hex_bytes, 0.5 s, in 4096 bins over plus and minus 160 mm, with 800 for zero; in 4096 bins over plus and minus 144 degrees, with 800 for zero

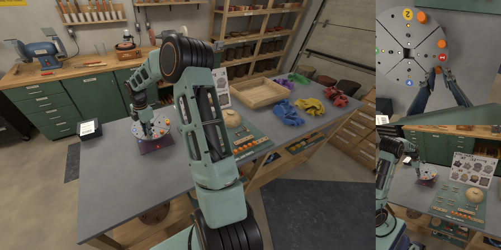R -211 577 550, 0 100 1, 73 0 -69, 21. Base. Camera 715, 0 68 73, 100 0 0

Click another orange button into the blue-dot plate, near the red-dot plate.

8028017FB802800800C0B800800800
